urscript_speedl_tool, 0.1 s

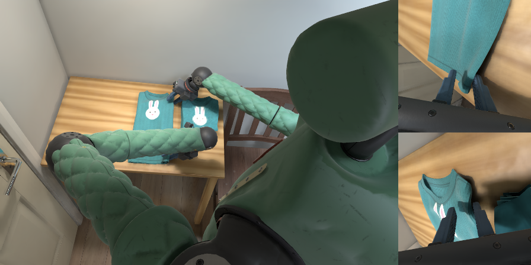R -2 1105 880, -57 82 1, 82 57 -2, 30. L -7 1104 587, -66 75 1, 75 67 -1, 30. Base. Camera 1139, 9 84 54, 99 -11 0

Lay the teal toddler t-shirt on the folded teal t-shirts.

speedl(in_tool([0.000, -0.005, -0.079, 0.00, 0.00, 0.00]), a=5) # right
rq_move(186) # right
speedl(in_tool([0.001, -0.013, -0.078, 0.00, 0.00, 0.00]), a=5) # left
rq_move(186) # left
set_base([0.000, 0.000, 0.00])
